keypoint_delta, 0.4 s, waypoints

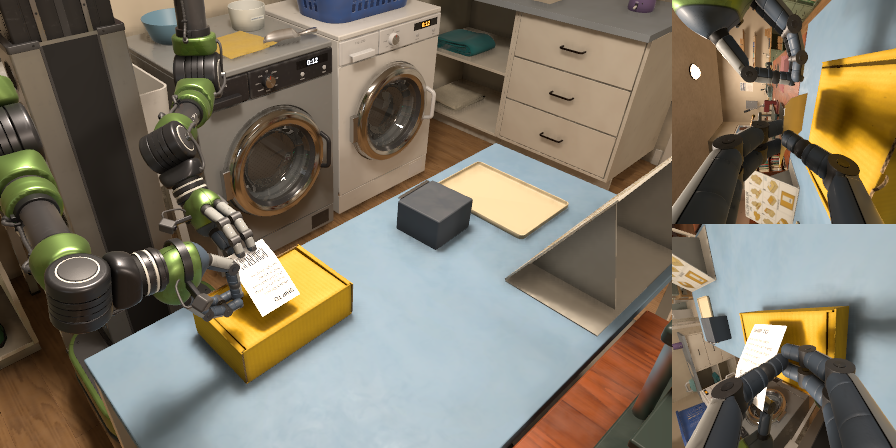R -162 592 622, 51 76 40, -56 65 -52, 0, tips 0 -4 144, 12 6 146, -12 4 146. L -157 579 715, 67 18 -72, -12 98 13, 0, tips 0 5 143, 12 -6 146, -12 -6 146. Base. Camera 737, 0 59 80, 100 1 0

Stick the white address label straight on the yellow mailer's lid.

R532515526t500502500i500500499m500498499 L503525498497517505499517503t500482490i500520490m500520489 B500500500
